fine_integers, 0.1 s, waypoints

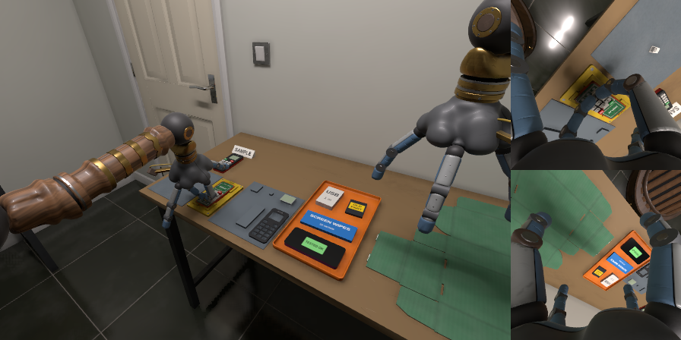R 623 -267 1045, 0 0 -100, 0 100 0, 195, tips 0 -110 179, 109 0 179, 0 109 179, -109 0 179. L 505 339 836, 20 17 -96, -8 98 16, 7, tips 0 13 163, 142 0 161, 0 -13 163, -143 0 160. Base. Camera 105 -255 1358, 64 55 -53, 63 -78 -5
62285,-26737,104507,-10,-31407,-23,19540,0,-10961,17892,10937,2,17900,1,10941,17898,-10937,2,17899,50453,33865,83633,-880,29240,2464,669,0,1298,16262,14212,-3,16062,42,-1331,16294,-14323,4,16016,0,0,0

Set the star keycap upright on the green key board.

62303,-26687,104507,-9,-31416,-3,19540,0,-10955,17894,10935,2,17900,1,10935,17900,-10935,2,17900,50468,33824,83353,-865,29313,2387,553,0,1292,16189,14360,-2,15967,40,-1237,16231,-14342,4,16006,-19,28,0
